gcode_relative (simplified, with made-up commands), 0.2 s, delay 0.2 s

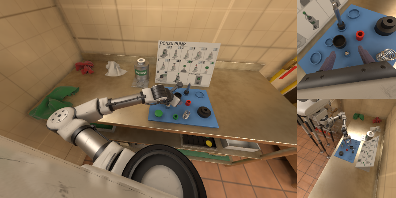R 671 -30 942, 59 -41 -70, -56 -83 1, 70. Base. Head 16 50. Camera 244 21 1413, 62 18 -76, 28 -96 0

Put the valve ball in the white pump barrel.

G4 P0
